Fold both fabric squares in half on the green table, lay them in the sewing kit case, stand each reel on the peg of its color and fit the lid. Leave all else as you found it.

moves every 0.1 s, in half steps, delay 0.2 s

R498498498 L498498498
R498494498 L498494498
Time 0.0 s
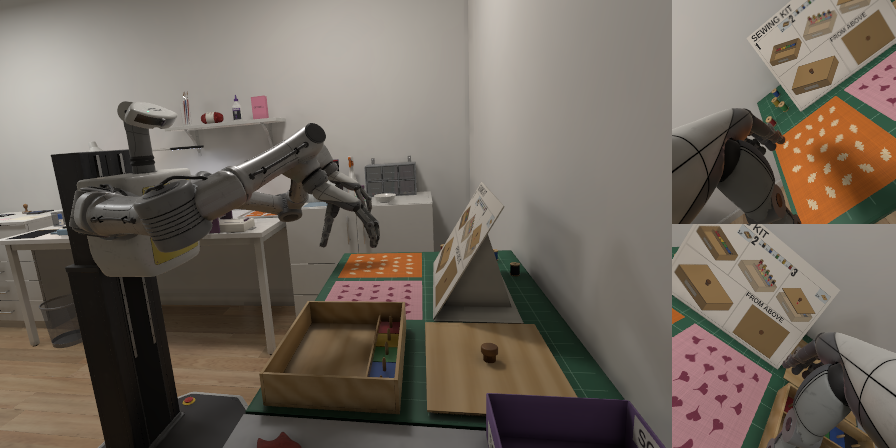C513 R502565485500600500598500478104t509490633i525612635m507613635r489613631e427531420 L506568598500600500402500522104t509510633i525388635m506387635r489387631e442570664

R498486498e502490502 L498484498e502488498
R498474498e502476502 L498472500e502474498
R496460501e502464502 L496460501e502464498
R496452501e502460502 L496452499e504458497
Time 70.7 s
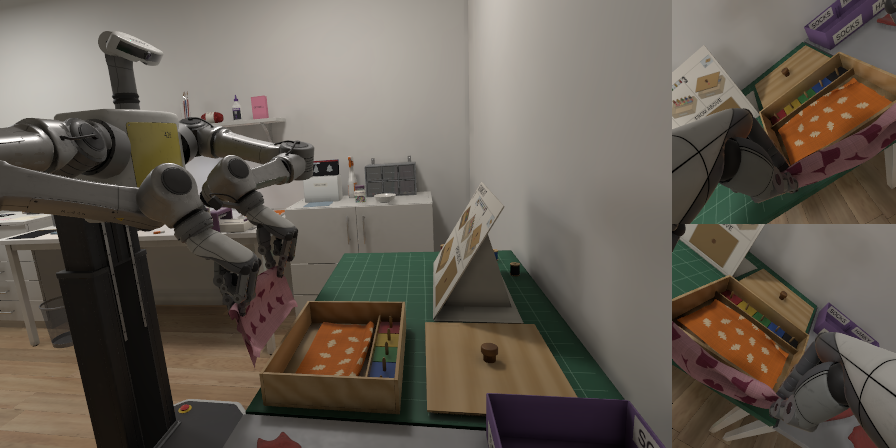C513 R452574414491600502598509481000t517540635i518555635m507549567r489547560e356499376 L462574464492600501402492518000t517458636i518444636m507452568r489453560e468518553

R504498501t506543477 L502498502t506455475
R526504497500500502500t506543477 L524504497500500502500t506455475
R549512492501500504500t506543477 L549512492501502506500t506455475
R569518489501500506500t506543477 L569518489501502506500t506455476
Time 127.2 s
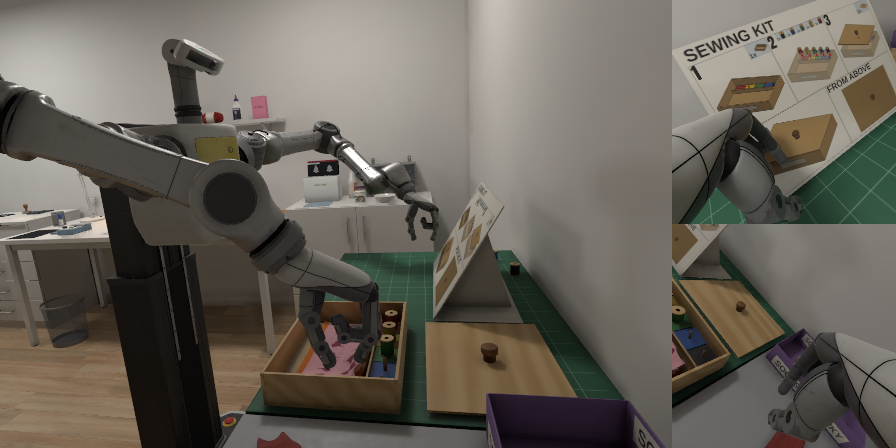C513 R499568361500600500599500516010t516532634i517569635m507547580r489543571e393483359 L563585564489594469409503541027t514479634i516419635m507453580r489456572e484500644

L570504574495476505500
L585508554496482502500
L596510526496484502500e559524456
L601512505498484500500e566534447
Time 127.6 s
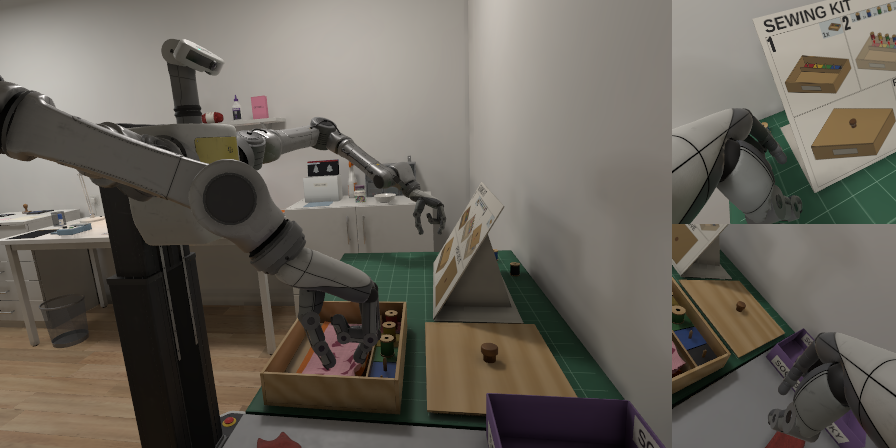C513 R498568361500600500599500516010t516532634i517569635m507547580r489543571e393483359 L576585581491592462403501525027t514479634i516419635m507453580r489456572e487500642

L605510487498486498500e571540437
L602512477498486500500
L601512473498484500500
L599512473498484498500
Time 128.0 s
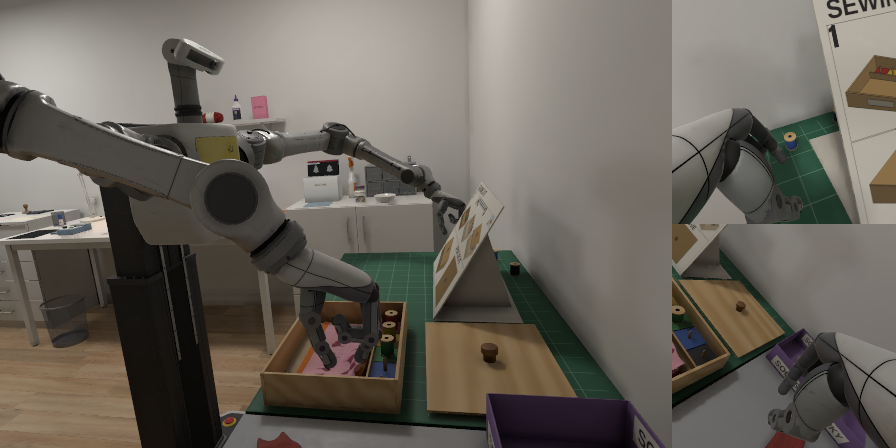C513 R499568361500600500599500516010t516532634i517569635m507547580r489543571e393483359 L598588582494591458401500515027t514479634i516419635m507453580r489456572e500508630

L582510477498486498500
L558508482500490498500
L531504490
hold
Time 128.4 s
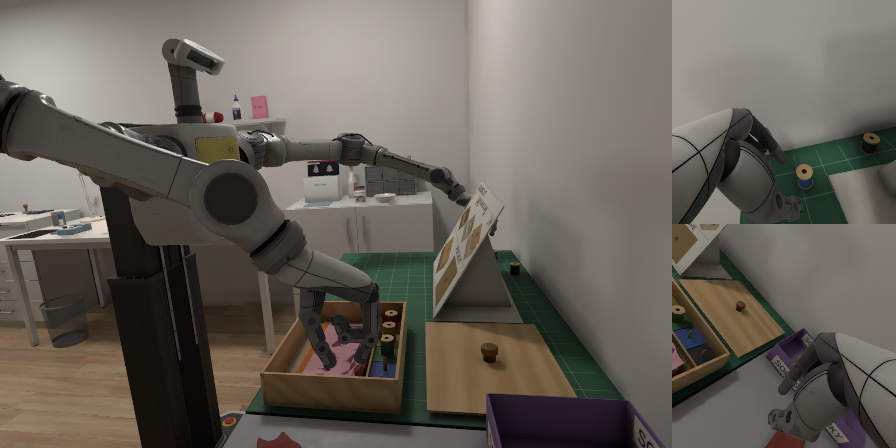C513 R499568361500600500599500516010t516532634i517569635m507547580r489543571e393482359 L617590577497590456400499505027t514479634i516419635m507453580r489456572e511517615

L498500498500498500500
hold
hold
L498498500
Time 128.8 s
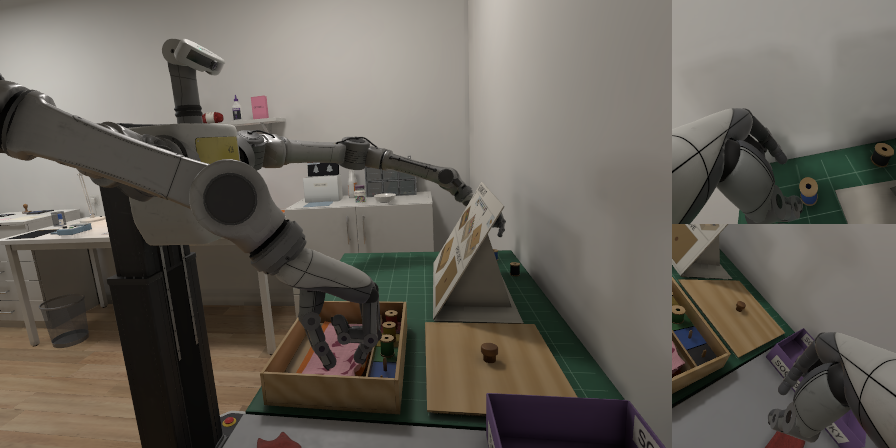C513 R498568361500600500599500516010t516532634i517569635m507547580r489543571e393482359 L619591576498590456400500503027t514479634i516419635m507453580r489456572e512518613

hold
L497508494
L498528484
L497540478
L497538480500500498500e513524474
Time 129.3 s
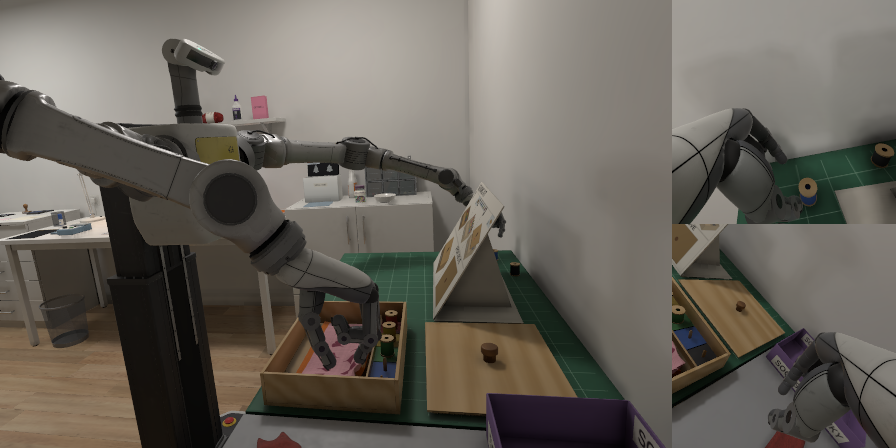C513 R498568361500600500599500516010t516532634i517569635m507547580r489543571e393482359 L620593575498590456400500503027t514479634i516419635m507453580r489456572e513520611

L496534482
L496530486
L497522490
L497510494
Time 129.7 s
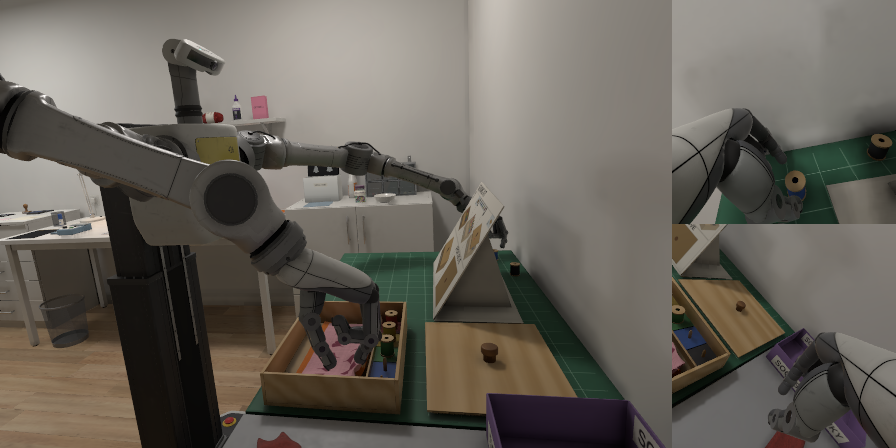C513 R499568361500600500599500516010t516532634i517569635m507547580r489543571e393483359 L620601571499590456400500503027t514479634i516419635m507453580r489456572e514524608

hold
hold
Lt501497500i500503500
Lt501495500i500505500
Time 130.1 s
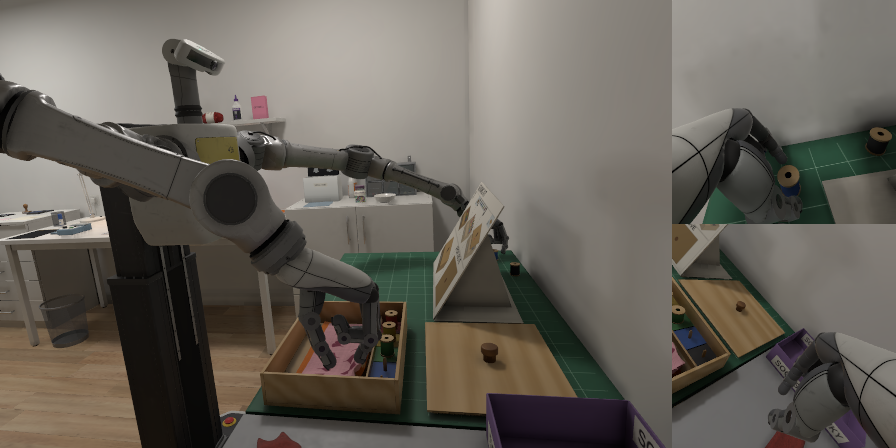C513 R499568361500600500599500516010t516532634i517569635m507547580r489543571e393482359 L620604570499590456400500503027t514479634i516419635m507453580r489456572e514525607

hold
Lt501497500i500505500
Lt501497500i500504500
Lt500498501i500505500
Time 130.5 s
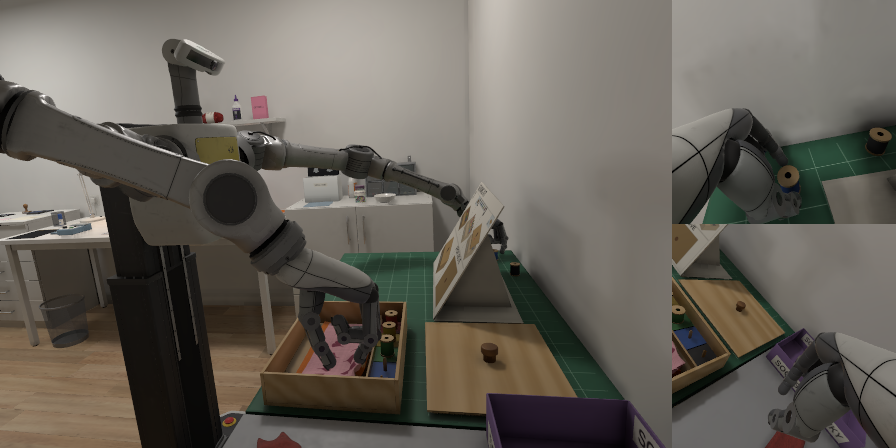C513 R499568361500600500599500516010t516532634i517569635m507547580r489543571e393483359 L620603570499590456400500503020t514475634i516424635m507453580r489456572e514525607

Lt501497501i500505500
Lt501497500i500505500
Lt501495500i500505500
Lt501495500i500505500
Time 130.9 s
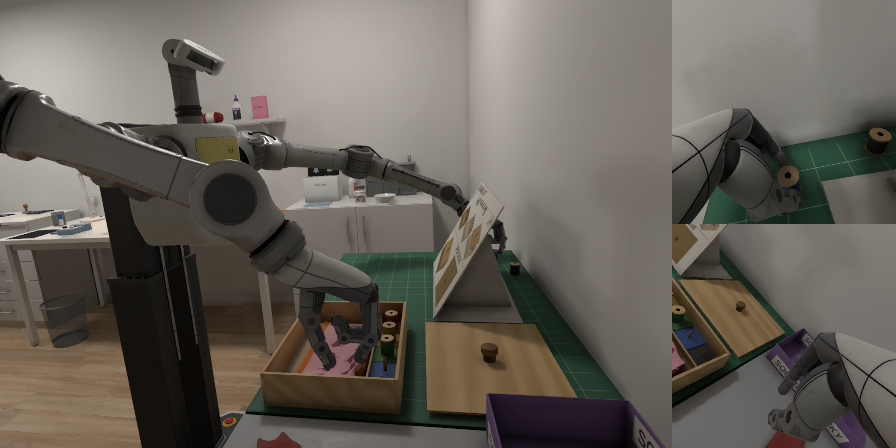C513 R499568361500600500599500516010t516532634i517569635m507547580r489543571e393483359 L620603570499590456400500503014t515471634i517430636m507453580r489456572e514525607

Lt500495499i500505499m500500499r500500499
Lt501490497i502510497m500500497r500500497
Lt501486496i502514495m500500496
Lt501486496r500500497
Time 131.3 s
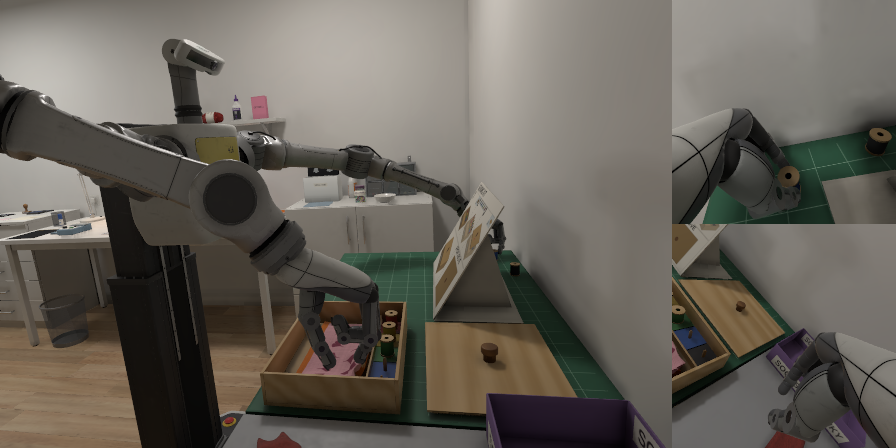C513 R499568361500600500599500516010t516532634i517569635m507547580r489543571e393483359 L620603570499590456400500503012t515470634i516432636m507453579r489456570e514525607

Lt501484496i502515495m500500497r500500497
Lt501484496m500500497r500500497
Lt501484496m500500497r500500497
Lt501484496m500500497r500499497
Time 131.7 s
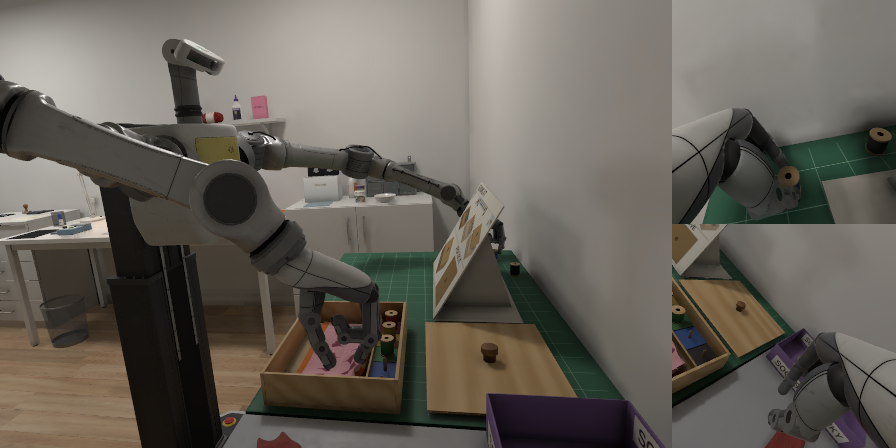C513 R499568361500600500599500516010t516532634i517569635m507547580r489543571e393483359 L620603570499590456400500503011t515470634i517433635m507453575r489456566e514525607

Lt501484496m500500497r500499497
Lt501485496m500500497r500499497
Lt501485496m500500497
L496496501t501485496m500499497r500499498
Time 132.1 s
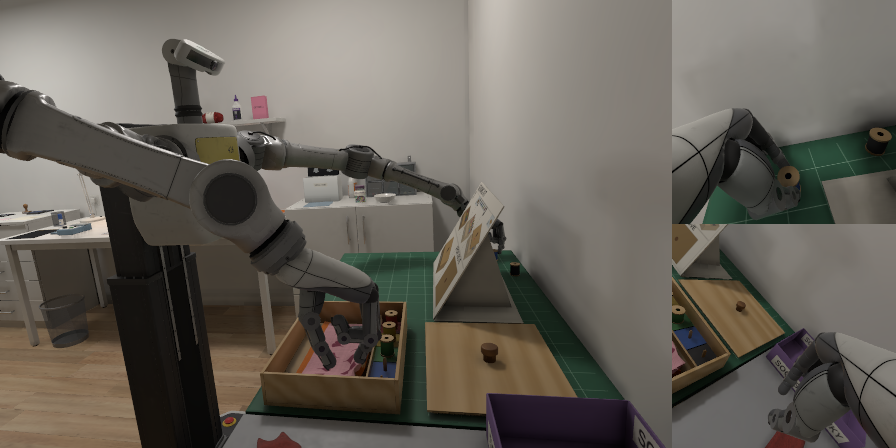C513 R499568361500600500599500516010t516532634i517569635m507547580r489543571e393483359 L620603570499590456400500503011t515470634i516433635m507453571r489455562e514525607

Lt501484496
Lt501484496r500499499
L496498502t501485496
Lt501485496
L496494502t501485496
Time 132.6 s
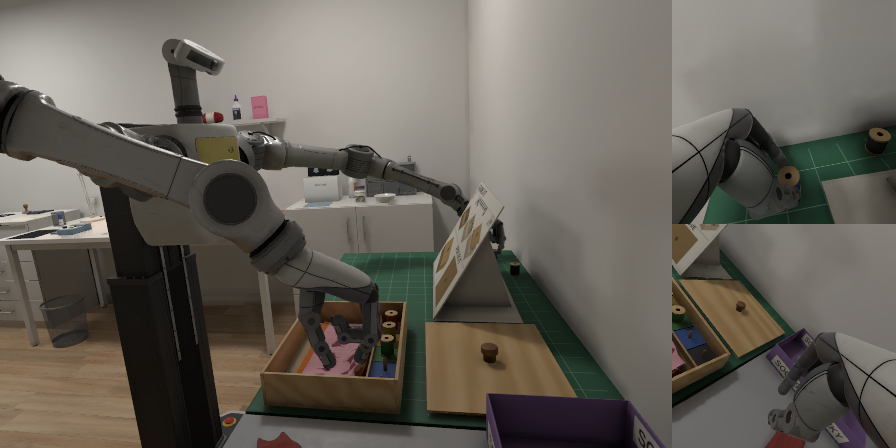C513 R499568361500600500599500516010t516532634i517569635m507547580r489543571e393483359 L620603570499590456400500503011t515469634i516433635m507452568r489454560e514525607

L495472507t501484496
L490450513500502500500t501484496
L476438519t501485496
L456442522500504500500t501485496
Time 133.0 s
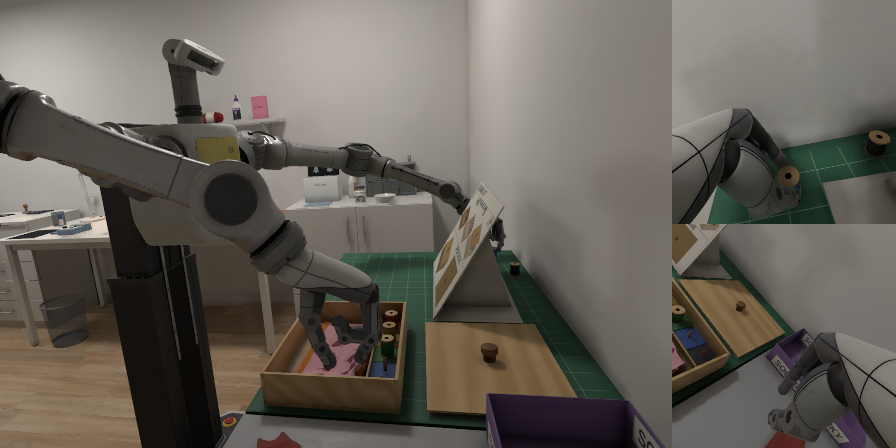C513 R499569361500600500599500516010t516532634i517569635m507547580r489543571e393482359 L619598571499590456400500503011t515469634i516433635m507452568r489454560e513521610

L428458521500510500500t501485496e462446567
L404476522500518500500t500484496e453454573
L392486522500520500500t500484496
L390488520498518502500t500485496
